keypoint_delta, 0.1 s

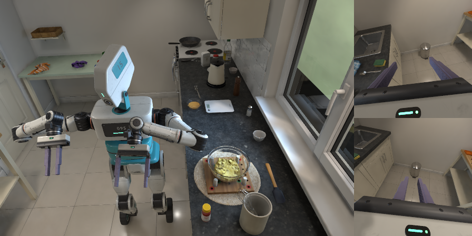R -583 802 675, 9 58 -81, -99 0 -11, 31. L -223 805 605, -5 58 -82, -100 0 6, 111. Base. Camera 2019, -2 61 79, 100 4 0

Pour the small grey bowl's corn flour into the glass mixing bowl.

R500500501504499500495499499 L500500501 B453500500
